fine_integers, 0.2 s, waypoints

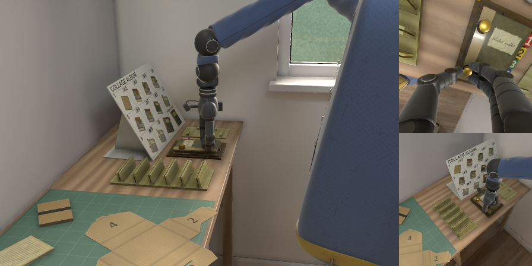R 710 -433 48, 1 -1 -100, 60 -80 2, 11, tips 0 -16 177, 15 17 179, -15 17 178. Base. Camera -86 861 654, 51 -79 -35, -85 -53 -2
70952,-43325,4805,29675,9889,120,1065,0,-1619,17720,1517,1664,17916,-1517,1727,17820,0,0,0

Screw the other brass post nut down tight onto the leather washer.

70989,-43296,4730,29729,9764,110,0,0,-519,17121,1517,764,17416,-1517,727,17420,-2,-2,1
